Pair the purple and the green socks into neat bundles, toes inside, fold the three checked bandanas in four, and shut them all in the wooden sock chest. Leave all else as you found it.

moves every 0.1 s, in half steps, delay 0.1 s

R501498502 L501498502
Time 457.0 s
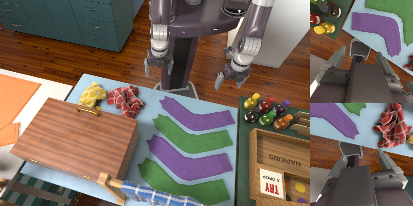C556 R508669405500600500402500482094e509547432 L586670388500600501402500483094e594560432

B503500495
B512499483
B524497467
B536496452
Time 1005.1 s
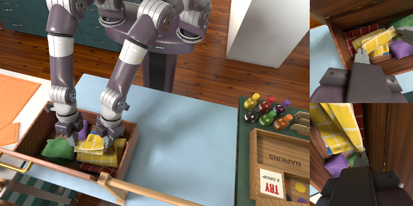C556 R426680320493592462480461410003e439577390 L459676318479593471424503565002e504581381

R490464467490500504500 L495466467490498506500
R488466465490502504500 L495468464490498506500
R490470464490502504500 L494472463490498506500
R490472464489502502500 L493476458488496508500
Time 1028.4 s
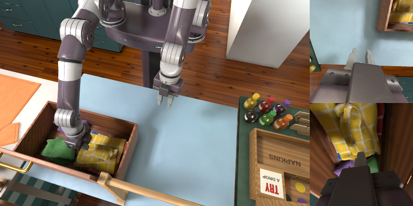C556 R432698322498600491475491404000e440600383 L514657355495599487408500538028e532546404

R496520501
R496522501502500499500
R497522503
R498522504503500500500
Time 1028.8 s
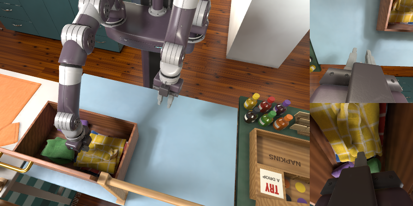C556 R431703322499600493475493403000e440606383 L514657354495599487408500538028e532546404

R498522504
R500520503
R500514503500500500500
R500508503
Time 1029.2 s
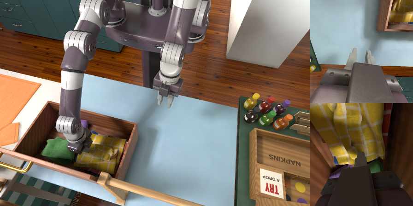C556 R431708322499600494475494403000e440611382 L514657354495599487408500538028e532546404

hold
hold
hold
R501498504
R502498509502500499500
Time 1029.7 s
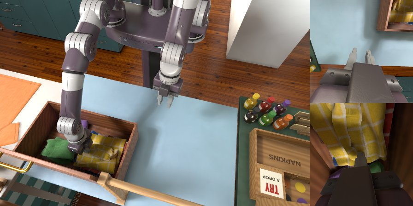C556 R431708322499600494475494403000e440611383 L514657355495599487408500538028e532546404

R503498516503500500500
R503498521503500500500
R504498523503500500500
R504498523
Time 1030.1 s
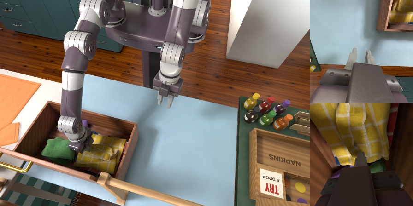C556 R431708325499600496475496403000e440609383 L514657354495599487408500538028e532546404

R505500524504500499500
R504500526
R503500524504500499500
R503498521
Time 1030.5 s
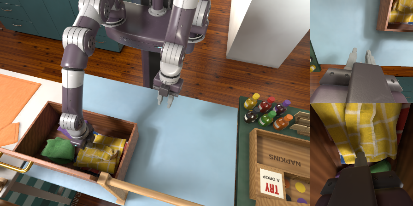C556 R432709330499600498475498403000e440605383 L514657354495599487408500538028e532546404

R502498517
R502498511
hold
hold
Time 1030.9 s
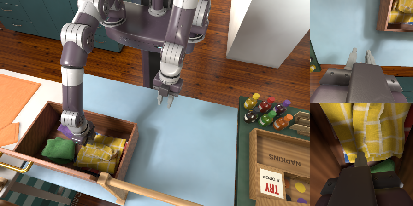C556 R432709333500600499475499403000e440603383 L514657355495599487408500538028e532546404

hold
R501490504
R502482506
R502468506
R503456503497500500500
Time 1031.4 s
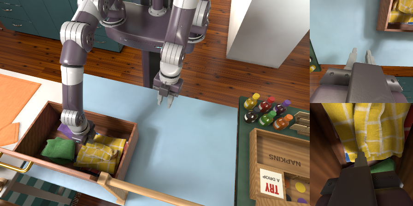C556 R433707333500600499475499403000e440601383 L514657354495599487408500538028e532546404

R505450493493500501500
R510452484490500501500
R515456471489500502500
R518460463489500502500
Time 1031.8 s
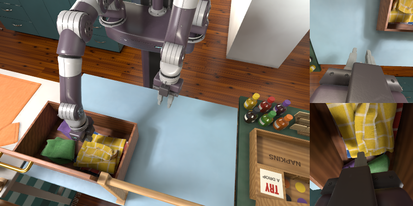C556 R434697331499600494475494403000e441591385 L514657355495599487408500538028e532546404

R523468459486500502500
R526476456486500502500
R527484455487500501500
R530490455487500501500
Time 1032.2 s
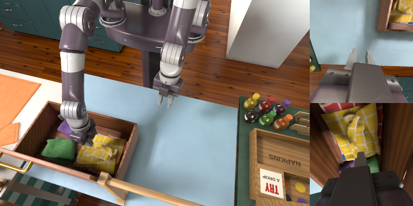C556 R438691323498599485475485404000e444589385 L514657354495599487408500538028e532546404

R531494457486500499500
R534494457487498498500
R534496457489500499500
R533500458489500499500
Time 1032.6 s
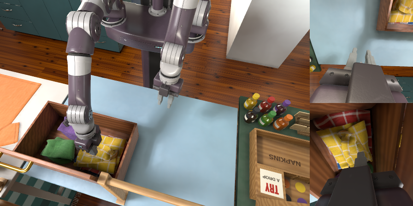C556 R445690313499597477475477406000e448593384 L514657354495599487408500538028e532546404

R528512465490500498500
R520524472493500498500
R514524483494500500500
R508518493
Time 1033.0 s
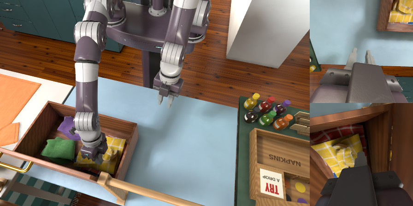C556 R452694305499596471475471408000e452603382 L514657354495599487408500538028e532546404

R503506497
hold
hold
hold
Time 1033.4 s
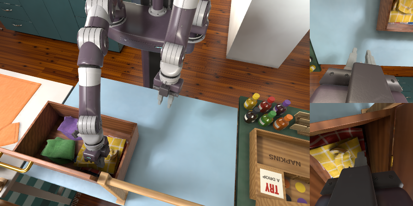C556 R453695304499595469475470408000e452605382 L514657355495599487408500538028e532546404

hold
hold
R498498504
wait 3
R501502502
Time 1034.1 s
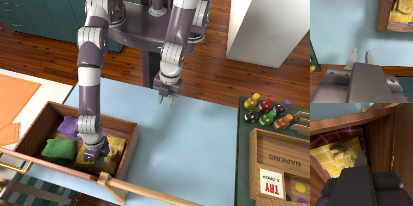C556 R452695304499595469475470408000e452605382 L514657354495599487408500538028e532546404

R503506503
R505514503
R507518505502500499500
R508522506
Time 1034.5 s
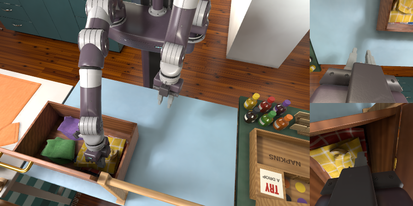C556 R453698304499595470475471408000e452606382 L514657355495599487408500538028e532546404

R510522512504500499500
R512516516507500499500
R511510522510498499500
R510506526510498499500
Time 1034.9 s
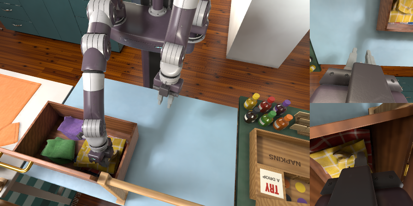C556 R455702306500597474475475407000e453611382 L514657354495599487408500538028e532546404

R509504529510500499500
R509502529511500501500
R509502529511500501500
R509504529513500499500
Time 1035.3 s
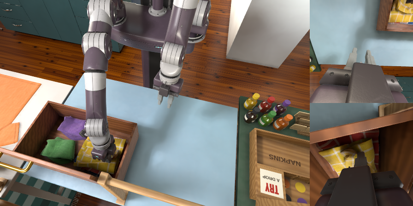C556 R457703312500598481475482405000e454610382 L514657355495599487408500538028e532546404

R508504527511500498500
R508502527510500499500
R509502529511500501500
R509500529511500501500
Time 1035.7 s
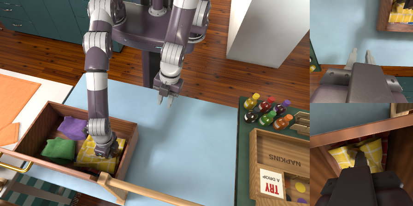C556 R459705318500600491475491404000e456609382 L514657354495599487408500538028e532546404

R511500531510500499500
R511500531510500499500
R509500529508500501500
R506500522508500501500
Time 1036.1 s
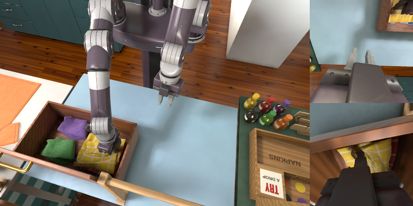C556 R461705324500600498475498403000e457607382 L514658354495599487408500538028e532546404

R503498513
R502498509
hold
hold
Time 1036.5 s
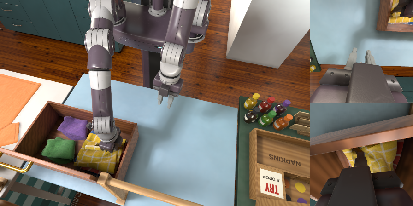C556 R462705326500600500475500403000e457607382 L514658354495599487408500538028e532546404

hold
hold
hold
hold
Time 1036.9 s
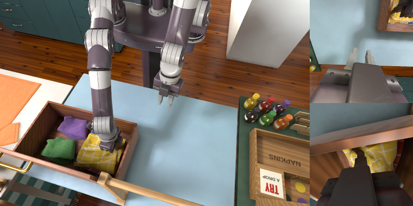C556 R462705326500600500475500403000e457607382 L514657354495599487408500538028e532546404

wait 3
R500500503
R501502507
R502504511503500500500
R502504514506500500500
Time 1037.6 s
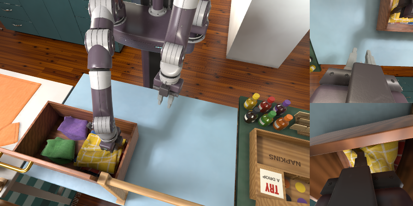C556 R462706326500600500475500403000e457607382 L514657354495599487408500538028e532546404

R503504516
R506502519503500500500
R506502522506500500500
R504500520
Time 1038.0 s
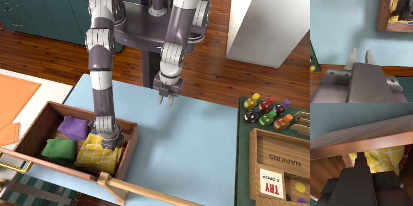C556 R463707329499600503475503403000e458606382 L514658354495599487408500538028e532546404

R503500519503500500500
R504500517503500500500
R505500515503500500500
R502498509
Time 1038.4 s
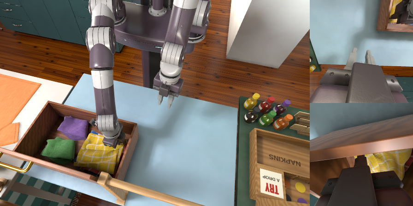C556 R464707333499600507475506403000e459605382 L514657354495599487408500538028e532546404

hold
R500498503
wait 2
R500490503
R500482503
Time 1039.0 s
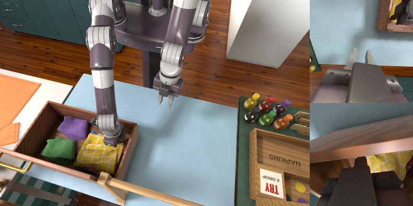C556 R464707334499600507475506403000e459604382 L514658354495599487408500538028e532546404

R500468503497500500500
R495460504496500498500
R484454500494500500500
R473458497494500500500
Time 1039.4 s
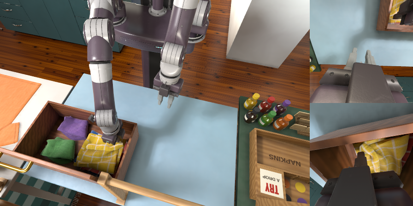C556 R463700334500600504475504403000e458598383 L514658354495599487408500538028e532546404

R461464494494500500500
R454474493494500500500
R451484492496500501500
R449490494496500501500
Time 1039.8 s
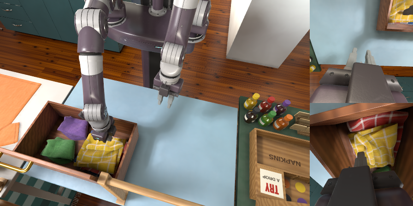C556 R453694331500600499475499403000e452590384 L514657354495599487408500538028e532546404

R448494495
R448496495497500500500
R449496494496500501500
R454496495
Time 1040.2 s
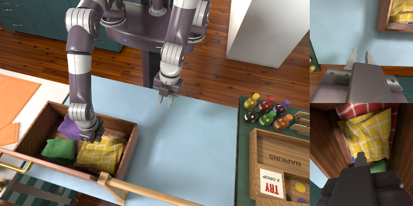C556 R443693329500600497475497403000e446591385 L514657354495599487408500538028e532546404

R466498498
R479498500
R492498499
hold
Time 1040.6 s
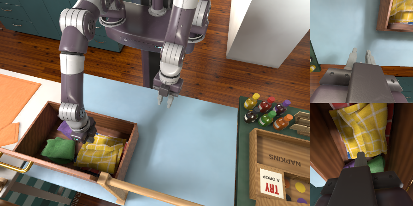C556 R437693329500600497475497403000e443591385 L514657355495599487408500538028e532546404

hold
R500498503
hold
R498504501
R499510498
R499522498503500500500
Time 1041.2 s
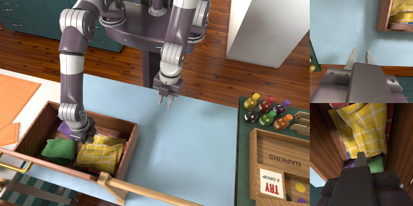C556 R437694328499600497475497403000e443593384 L514657355495599487408500538028e532546404

R497532497
R496540498
R497542500
R498542501
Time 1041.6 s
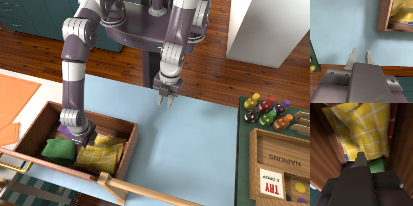C556 R437700327499600498475498403000e443599383 L514657354495599487408500538028e532546404

R498538501
R498528501
R500516503
R500506503
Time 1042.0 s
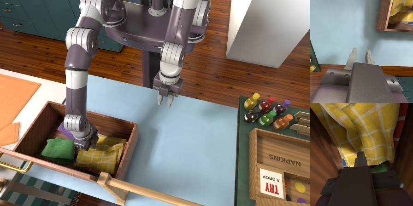C556 R436708327499600498475498403000e442607383 L514657355495599487408500538028e532546404

hold
hold
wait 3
R501496502
hold
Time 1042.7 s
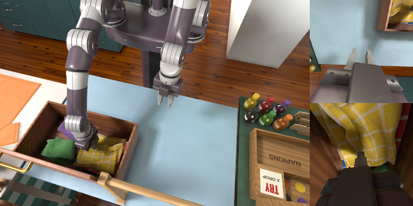C556 R436709327499600498475498403000e442608383 L514657354495599487408500538028e532546404

R500498500
hold
hold
R501498507502500499500
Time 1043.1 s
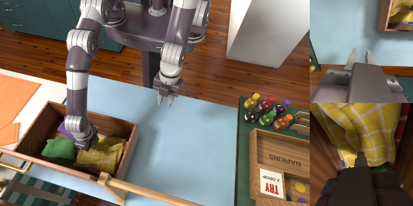C556 R436709327499600498475498403000e442608383 L514657354495599487408500538028e532546404

R502498511
R503498516503500500500
R504498520503500500500
R506498522503500500500
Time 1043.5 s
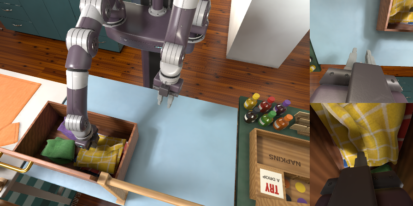C556 R437709329500600500475499403000e442607383 L514657355495599487408500538028e532546404

R506500522503500500500
R504498517
R501498513502500499500
R499498508
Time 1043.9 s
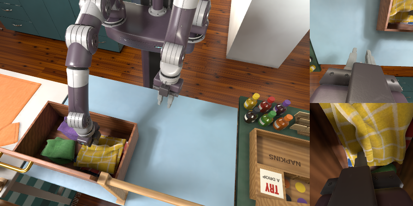C556 R437709333500600501475501403000e443604383 L514657355495599487408500538028e532546404

hold
R501498502
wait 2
R500494503
R500488503
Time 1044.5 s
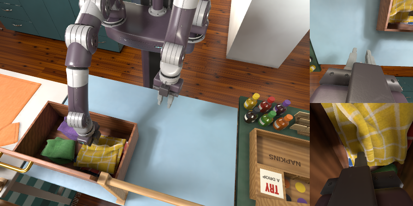C556 R438709333500600501475501403000e443603383 L514657354495599487408500538028e532546404

R500480503
R500474500498500501500
R500470497
R499470496497500500500
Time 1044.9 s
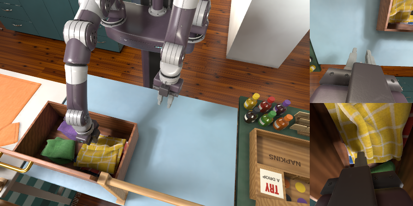C556 R437704333500600501475500403000e443599384 L514657355495599487408500538028e532546404

R497476487
R496484480
R496498477497500500500
R496512480
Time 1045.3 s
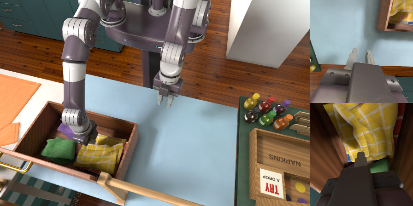C556 R437701330500600499475499403000e442599383 L514657355495599487408500538028e532546404

R498524489
R499528498
R500528503
R500524503
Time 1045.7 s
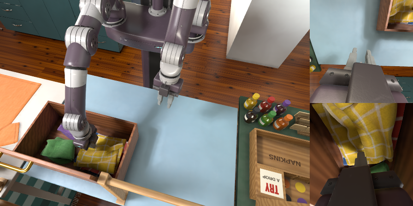C556 R436707327500600499475499403000e442606383 L514657354495599487408500538028e532546404

R501518502
R500512500
hold
hold
